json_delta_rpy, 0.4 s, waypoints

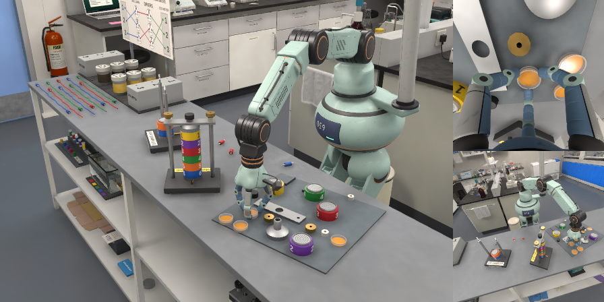R 589 318 23, 1 0 -100, 98 -20 1, 35, tips 0 -24 146, 22 13 146, -23 13 146. Base. Camera 1167 1334 783, -40 -81 -44, -89 45 -2

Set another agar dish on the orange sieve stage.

{"arm": {"position": {"x": -16.1, "y": -36.6, "z": 32.2}, "grip": 0.14, "thumb": {"thumb_x": 0.0, "thumb_y": 8.2, "thumb_z": -3.1}, "index": {"index_x": -10.9, "index_y": -5.7, "index_z": -4.0}, "middle": {"middle_x": 10.5, "middle_y": -6.2, "middle_z": -4.0}}, "base": {"forward": -0.1, "left": 0.4, "turn_left": 0.0}}
